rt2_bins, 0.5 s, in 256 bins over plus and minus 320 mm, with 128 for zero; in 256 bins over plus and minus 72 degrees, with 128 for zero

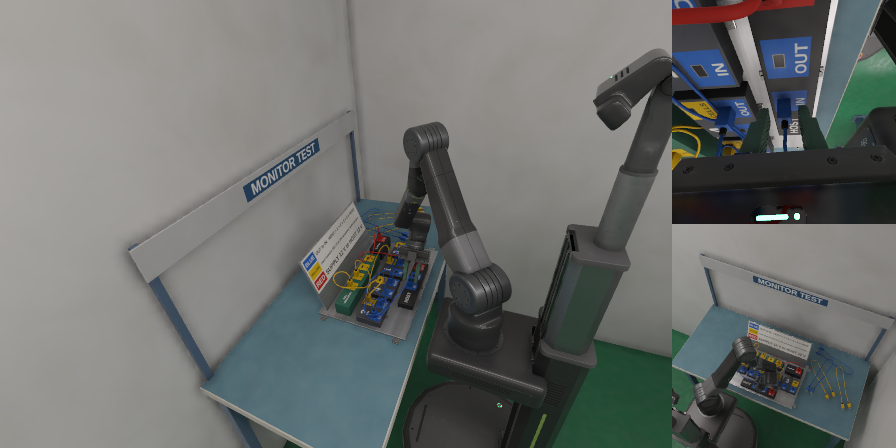R 308 -197 61, 3 49 -87, -100 0 -4, 32. Base. Camera 46 711 920, 45 -72 -52, -88 -45 -13

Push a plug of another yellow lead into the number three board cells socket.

0 126 120 157 108 139 114 174 128 128 128
